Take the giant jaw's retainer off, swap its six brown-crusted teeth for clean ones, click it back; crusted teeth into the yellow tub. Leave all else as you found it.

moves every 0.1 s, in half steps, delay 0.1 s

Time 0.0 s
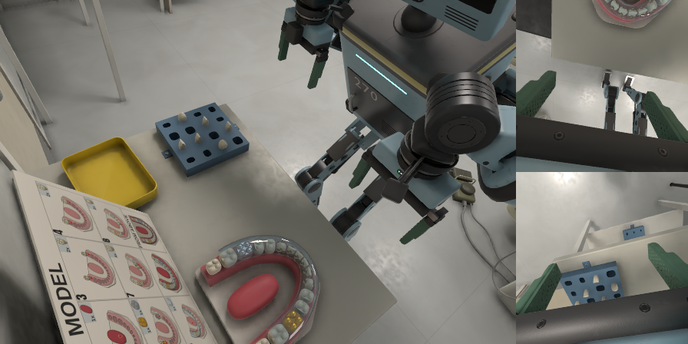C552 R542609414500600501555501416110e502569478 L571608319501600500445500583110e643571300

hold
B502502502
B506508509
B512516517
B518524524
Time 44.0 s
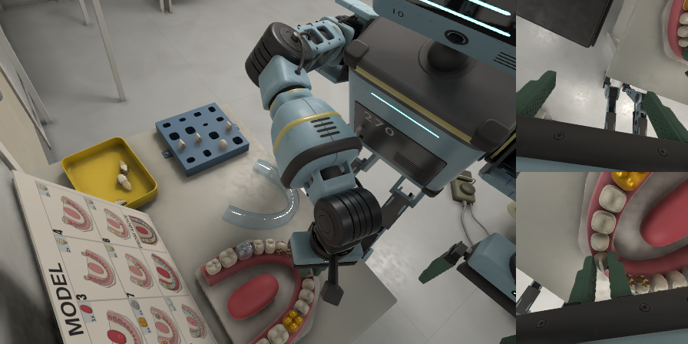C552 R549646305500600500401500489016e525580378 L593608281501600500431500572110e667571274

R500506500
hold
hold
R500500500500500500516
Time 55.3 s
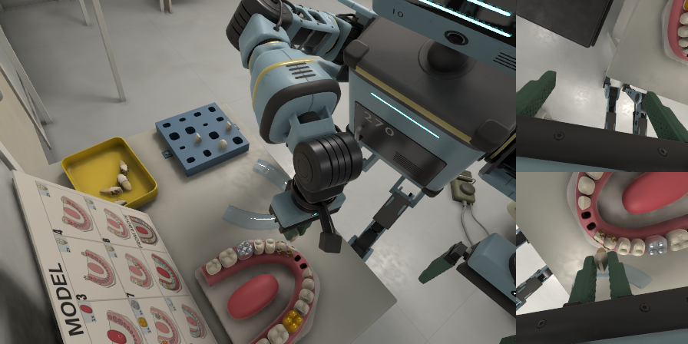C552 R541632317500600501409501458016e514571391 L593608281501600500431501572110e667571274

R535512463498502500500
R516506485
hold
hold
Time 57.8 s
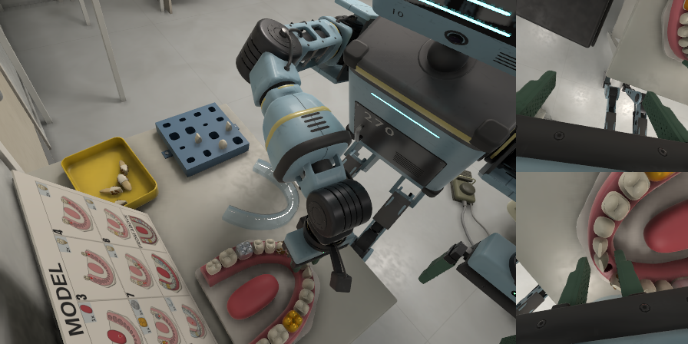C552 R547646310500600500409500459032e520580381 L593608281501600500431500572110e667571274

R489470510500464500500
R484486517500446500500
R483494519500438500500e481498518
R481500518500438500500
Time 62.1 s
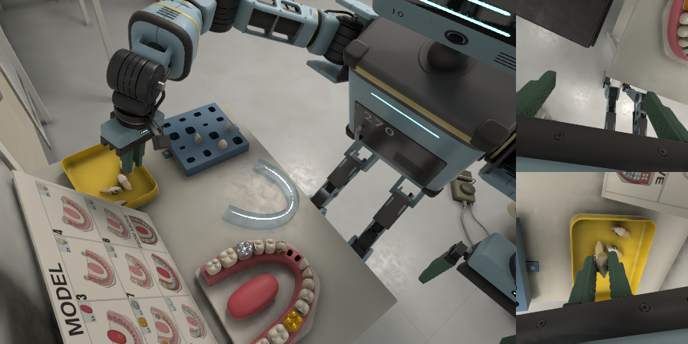C552 R453635353479597488449479417016e492583432 L593608281501600500431500572110e667571274

R417534536497502505500
R433540529499502506500
R456548520499502504500
R482550508
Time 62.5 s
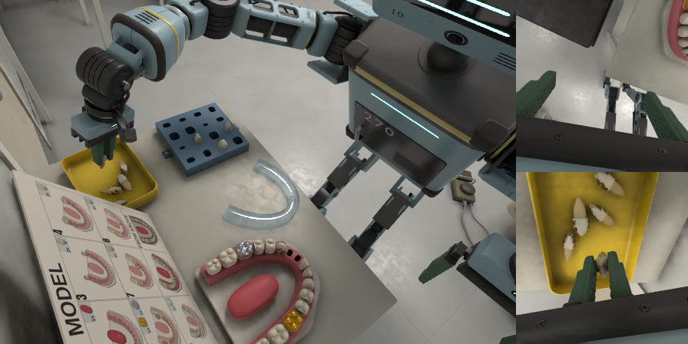C552 R435643361476596486449475418016e491588433 L593608281501600500431500572110e667571274

R496538501
R500516500
R502502500
hold
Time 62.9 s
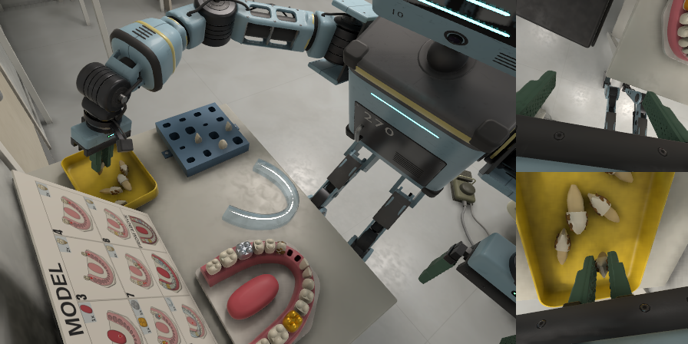C552 R432650362475596486449474418016e490592433 L593608281501600500431500572110e667571274

hold
R500500500500500500516
hold
hold
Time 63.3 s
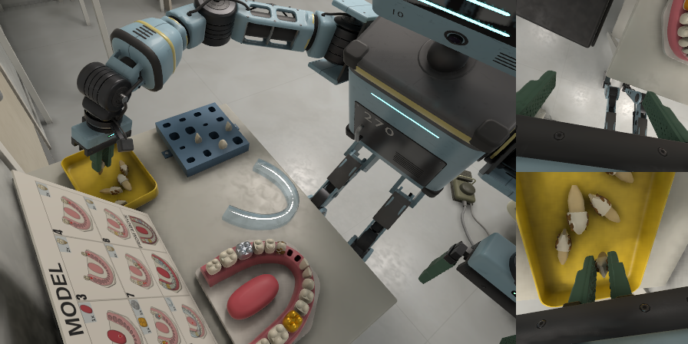C552 R432650362475596486448474418017e490592433 L593608281501600500431500572110e667571274

hold
R500486500
R500462500
R513448505500504498500
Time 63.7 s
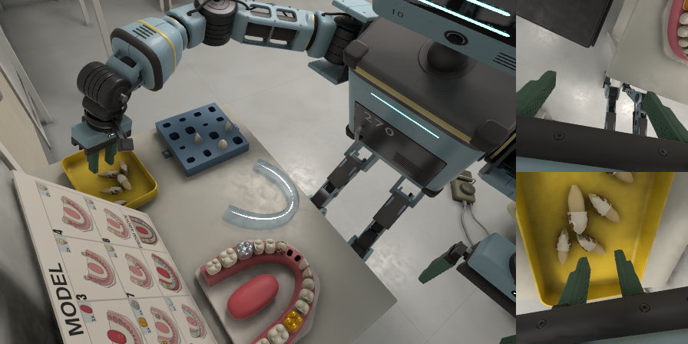C552 R432649362475596486449474418032e490592433 L593608281501600500431500572110e667571274

R535446519503508497500
R558454532504512493500
R578468543505516489500e504472561
R589482550507518487500e506474561
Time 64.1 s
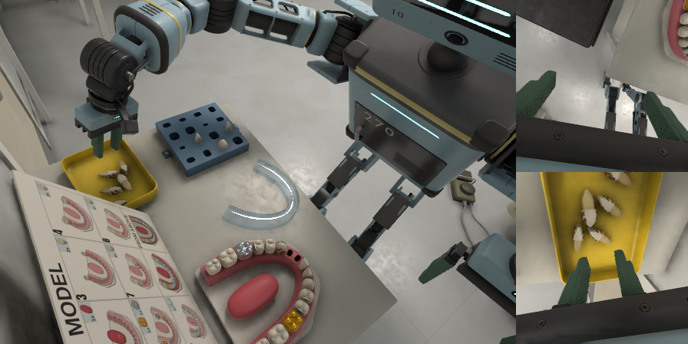C552 R440638366477597488443477421032e490586440 L593608281501600500431500572110e667571274

R593490551508520485500
R593498551506520483500
R595504551504520482500
R595510551504520484500
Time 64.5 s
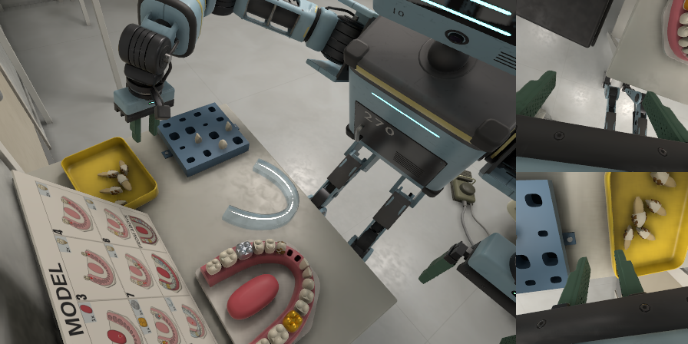C552 R459636377486599495431487429032e492582453 L593608281501600500431500572110e667570274

R593516551504520484500e510504552
R584526545504518484500
R568540535503514488500
R544548523502510490500
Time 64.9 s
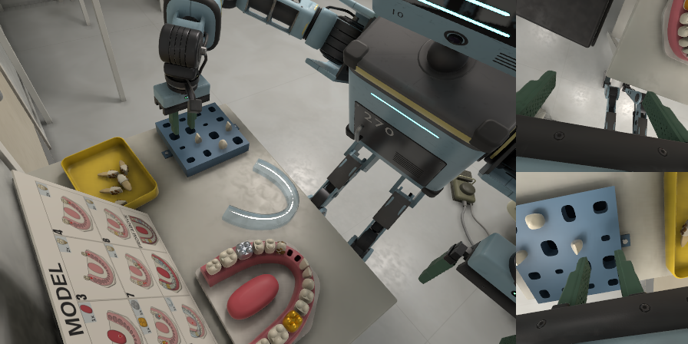C552 R479639388496600499420496439032e494584464 L593608281501600500431500572110e667571274

R518546510
R505538503
R500528500
R500516500
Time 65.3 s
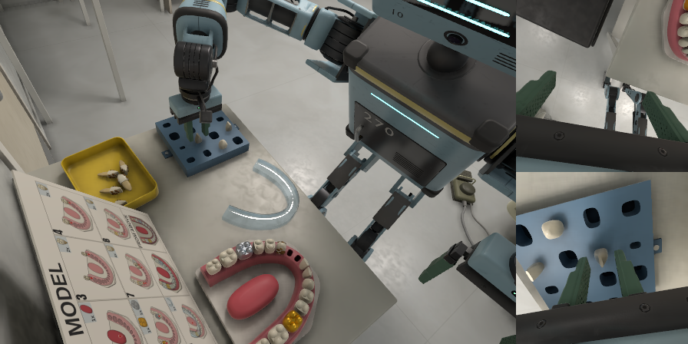C552 R484649391500600500418500443032e494588467 L593608281501600500431500572110e667571274

R500506500
hold
hold
R500500500500500500468
hold
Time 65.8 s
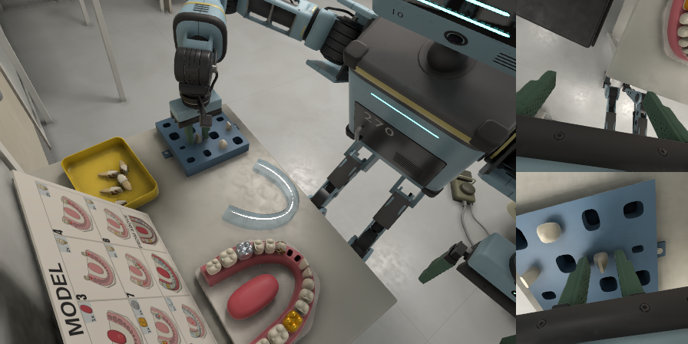C552 R484651391500600500418500443032e494589467 L593608281501600500431500572110e667571274

hold
hold
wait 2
R500492500
R500478500
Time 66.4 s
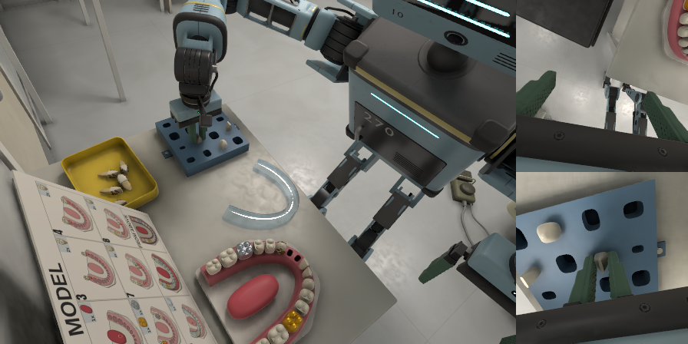C552 R484651391500600500418500443016e494589467 L593608281501600500431500572110e667571274

R500460500
R500440498
R510432486e503468488
R527436463500498500500
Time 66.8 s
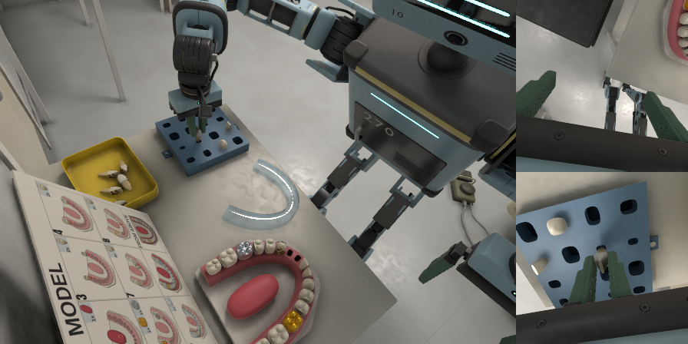C552 R484642390500600500418500443016e494586467 L593608281501600500431500572110e667571274

R545448441500496500500
R557464425500494500500
R563478418500494500500e497466419
R566488415500496500500e500470414
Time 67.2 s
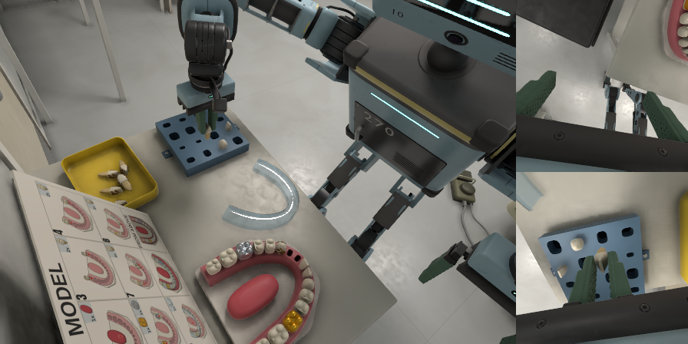C552 R493631379500600500419500441016e493579456 L593608281501600500431501572110e667571274

R566492415498496500500e505474411
R567494415498494500500e509480410
R566496415498494500500e516480407
R566500415500494498500
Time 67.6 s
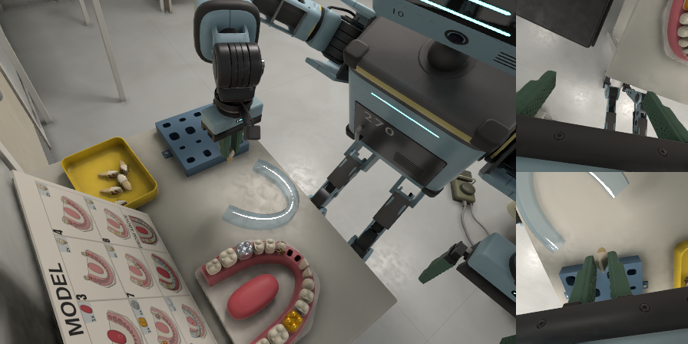C552 R508629361499600500422500438016e494573437 L593608281501600500431501572110e667570274

R565502417500494500500
R566504415498494500500
R566504415498494500500
R567506415498494500500e544496410
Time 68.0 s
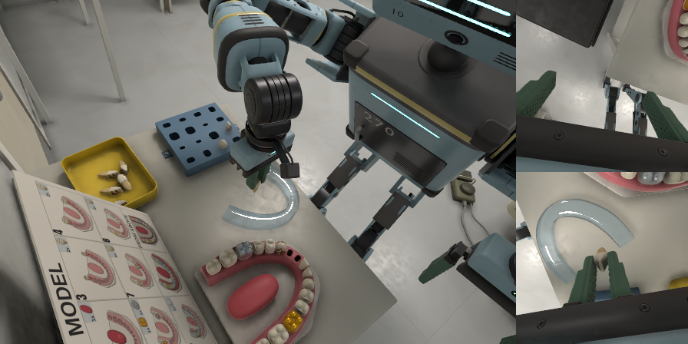C552 R522629342500600501424500435016e500571416 L593608281501600500431501572110e667571274

R567508417498494500500
R565510417
R559514424500496500500
R548516435
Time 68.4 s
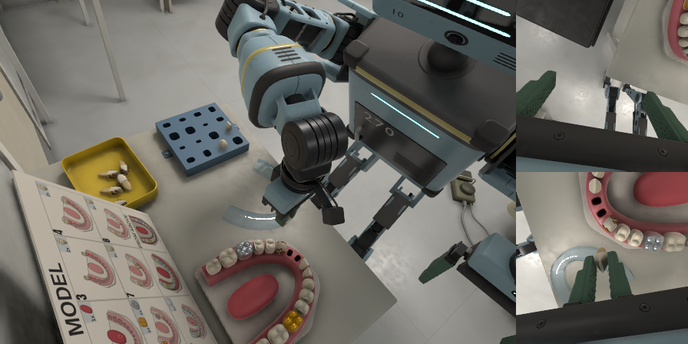C552 R537631323500600500427500432016e510572396 L593608281501600500431501572110e667571274

R533514456
R515506481498498500500
hold
R498500501
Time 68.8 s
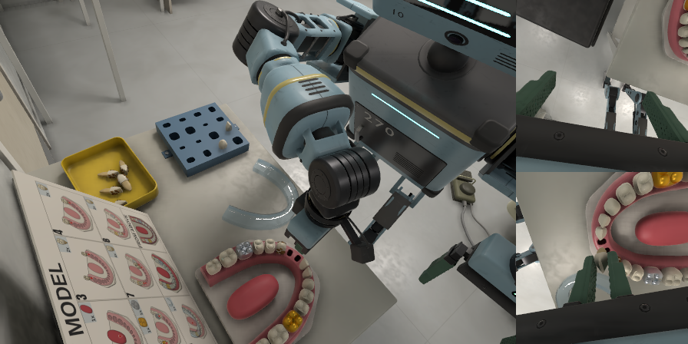C552 R545633313500600500428500430016e518574386 L593608281501600500431500572110e667571274

hold
hold
R500524500
R500548500
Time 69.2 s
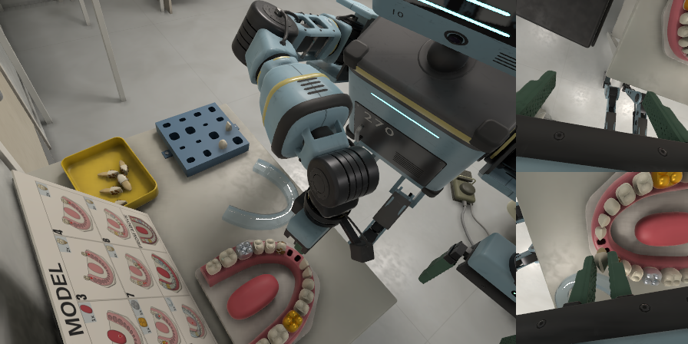C552 R545633314500600500429500430016e517575386 L593608281501600500431500572110e667571274

R500550500
R500536500
R500528500
R500524500
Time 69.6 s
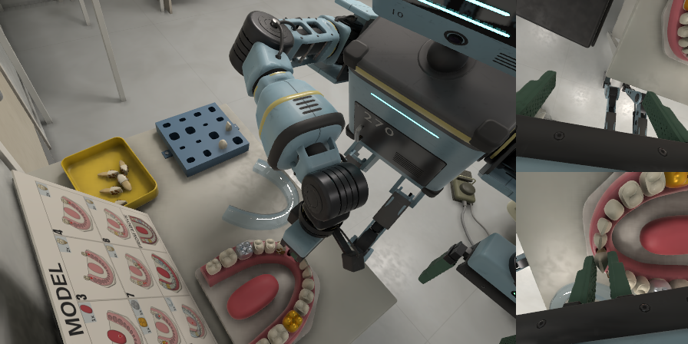C552 R545643314500600500429500430016e516579385 L593608281501600500431500572110e667571274

R500522500
R500518500
hold
R500502500
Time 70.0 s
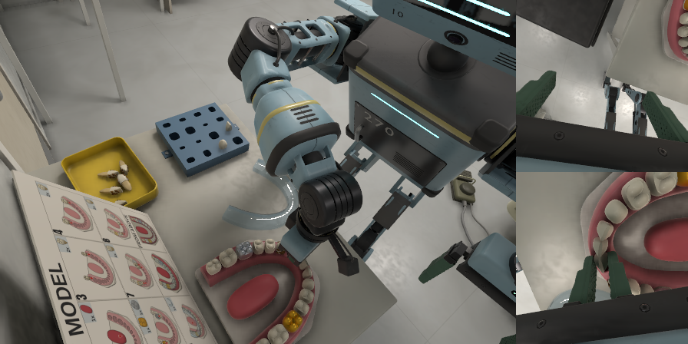C552 R545647314500600500428500430016e516582385 L593608281501600500431500572110e667571274

hold
hold
R500500500500500500516
hold
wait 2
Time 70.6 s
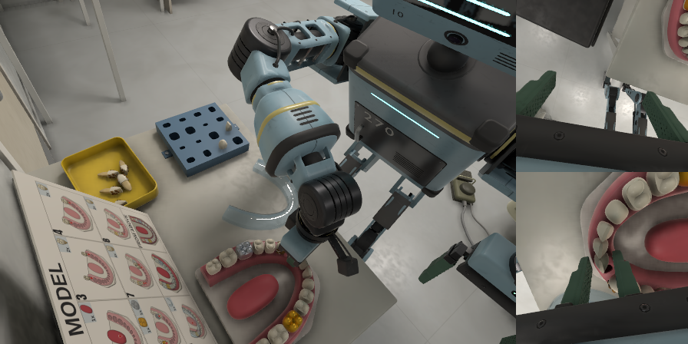C552 R545648314500600500428500430032e516582385 L593608281501600500431500572110e667571274

R500488500e504486501
R500464500
R496456501500490500500
R486472507500470500500
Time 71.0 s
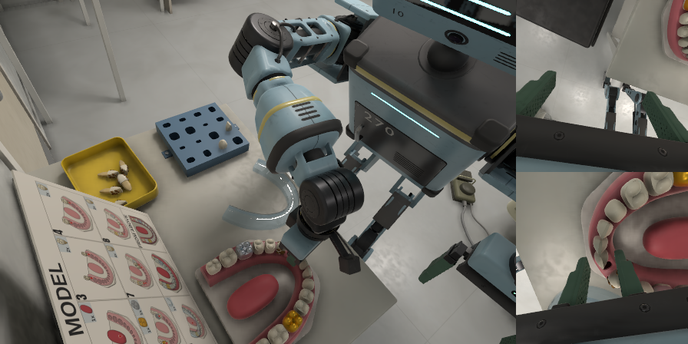C552 R545644314500600500429500430032e516579385 L593608281501600500431500572110e667570274

R477486511500452500500
R474496512500444500500
R474502512500444500500
R479510511500450500500
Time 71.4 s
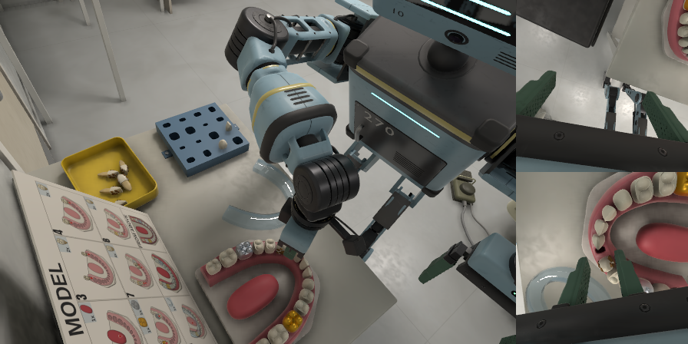C552 R540640316500600500454500411032e513579388 L593608281501600500431500572110e667570274

R484520508500464500500
R493530504500484500500
R500532502500496500500
R500526500
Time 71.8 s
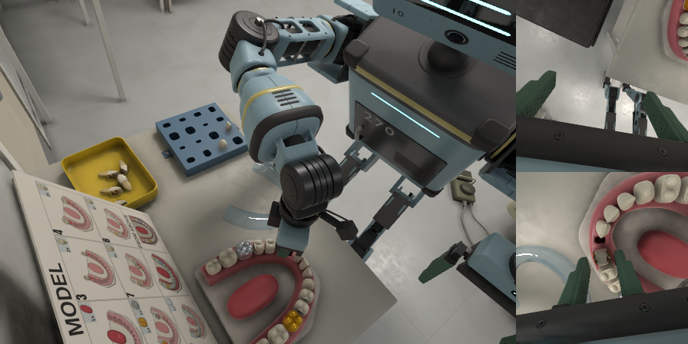C552 R537644317500600500479500402032e511582390 L593608281501600500431500572110e667570274

R500516500
hold
hold
hold
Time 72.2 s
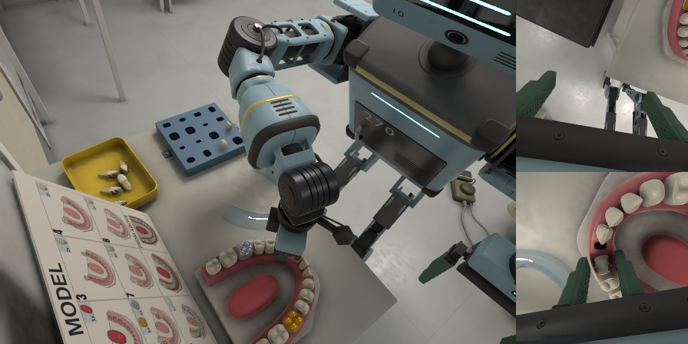C552 R537648318500600500480500402032e510584390 L593608281501600500431500572110e667570274

R500500500500500500468
hold
hold
hold
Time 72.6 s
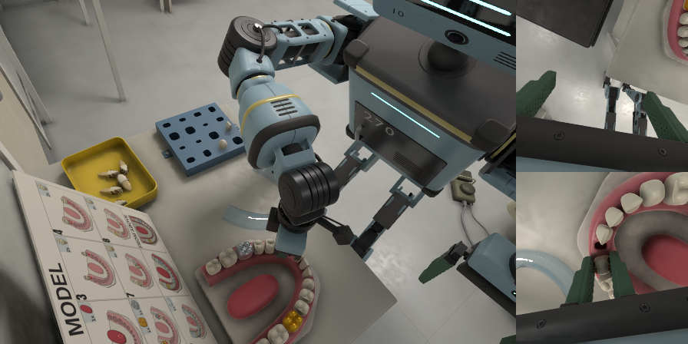C552 R537648318500600500480500402020e510584390 L593608281501600500431500572110e667570274

R500492500
R500478498
R499458498
R500438500e510462502
R482436508500502502500e500462516
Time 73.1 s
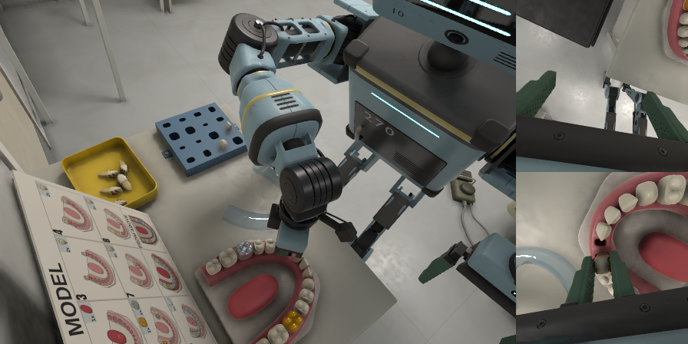C552 R537643317500600500480500402020e511582390 L593608281501600500431500572110e667570274

R453450524499504504500e481476537
R426466536497506503500e467484552
R412480543497508503500e462488563
R407490546497510503500
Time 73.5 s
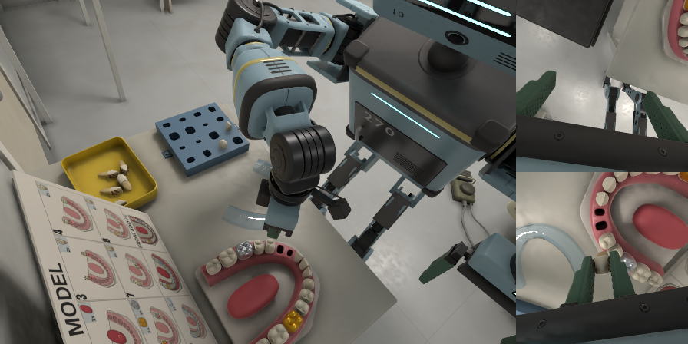C552 R528632322498600498477498403020e507576397 L593608281501600500431500572110e667571274

R407496546497508505500
R405498545497508505500
R407500546495510505500
R406502548495512505500
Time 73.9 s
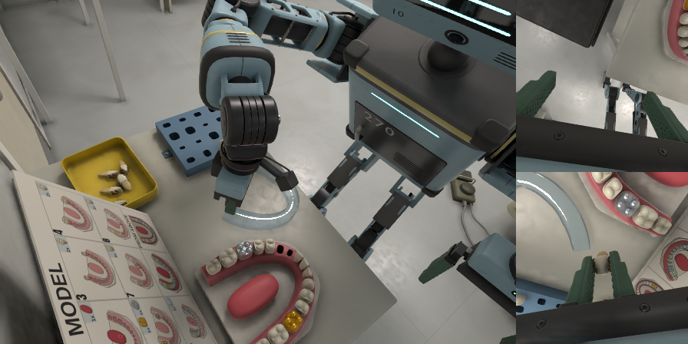C552 R507630332495600496471494404020e500576411 L593608281501600500431500572110e667571274

R406504548497510505500
R407506546496510507500e485504548
R405506545496510507500e486506548
R407506546496510507500e487510544
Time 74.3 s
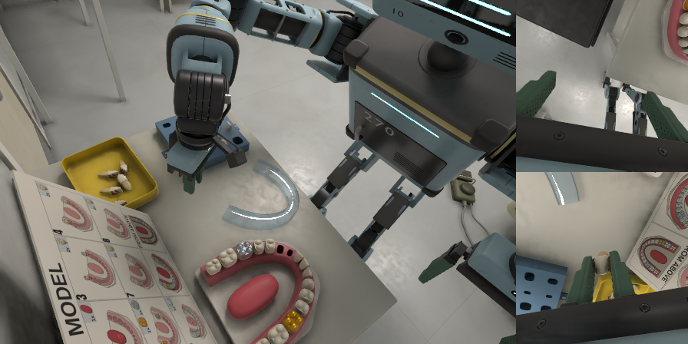C552 R487631342491599493464490407020e495578423 L593608281501600500431500572110e667571274

R407510546497512505500e490512541
R407514546497512505500e491516537
R407512546496510507500e492514533
R407514546496510507500e494514527
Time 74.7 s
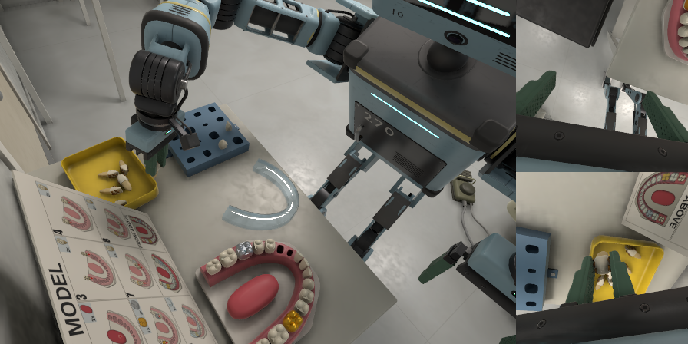C552 R466633352486599490456485411020e492581432 L593608281501600500431500572110e667571274

R407516546497510505500e495516521
R407522546497508505500
R409524546497508505500
R420534541499508506500
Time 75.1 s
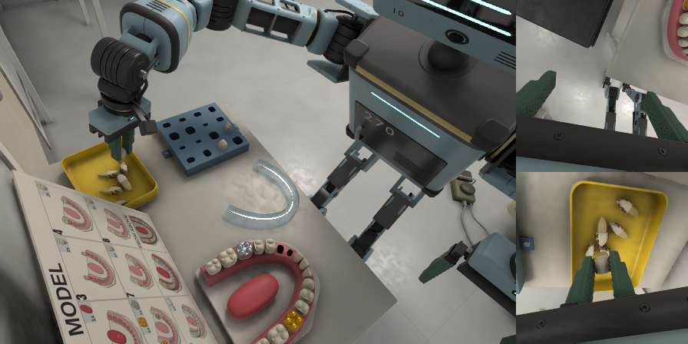C552 R445636362481598489451481415020e491585437 L593607281501600500431500572110e667570274

R434542534499506506500
R458548521499504504500
R482550508
R498536501
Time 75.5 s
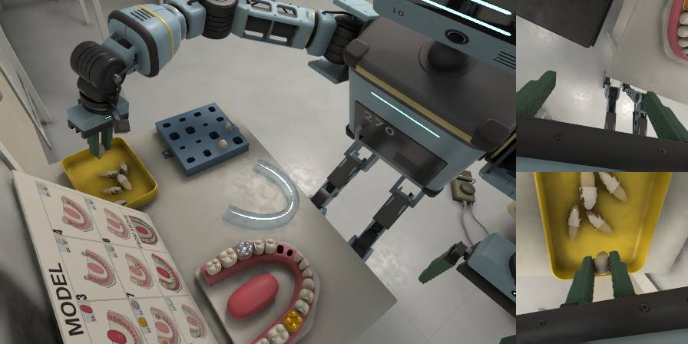C552 R431645369478597488448478418020e490590437 L593608281501600500431500572110e667570274

R502518500
hold
hold
hold
